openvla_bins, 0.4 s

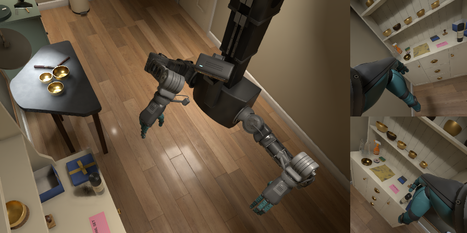R -92 54 1031, -7 59 80, -73 52 -45, 50, tips 15 2 124, 16 90 125, 6 44 75, -10 40 66. L 341 324 1029, -16 54 83, 69 -54 48, 93, tips 15 6 125, 21 -102 125, 4 -103 126, -13 -103 122. Base. Camera 1379, 9 -57 -82

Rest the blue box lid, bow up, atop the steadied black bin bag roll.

82 147 159 116 139 128 78 128 134 128 128 122 128 128 128 128 128 128 128 57 130 153 145 95 134 255 128 128 128 128 128 128 128 128 128 128 128 128 128 128 128
